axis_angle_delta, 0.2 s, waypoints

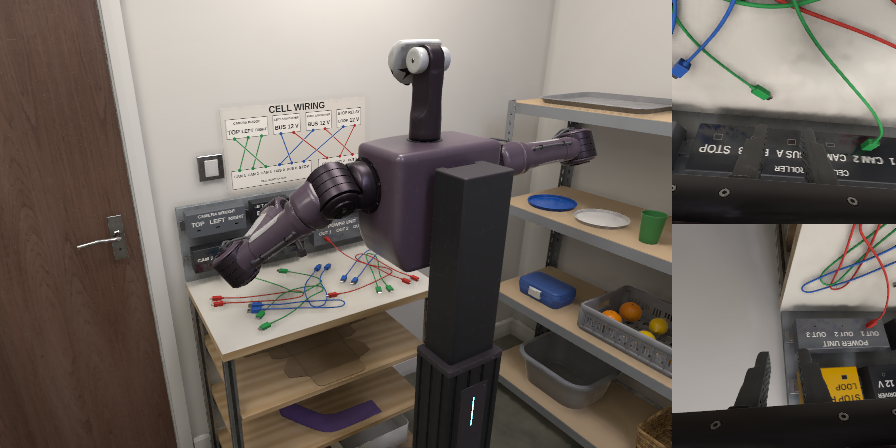R 486 -368 211, 75 15 -64, -19 98 1, 26. L 582 146 128, 63 -1 -78, 2 100 0, 31. Base. Camera -783 687 792, 82 -45 -36, -49 -87 -2

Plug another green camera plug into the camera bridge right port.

right position: 0.0 0.3 0.2; rotation: -0.92 -0.25 -0.29 0.2
left position: 0.0 0.3 0.0; rotation: -0.95 -0.25 -0.21 0.2
base: -0.1 -0.1 0.0
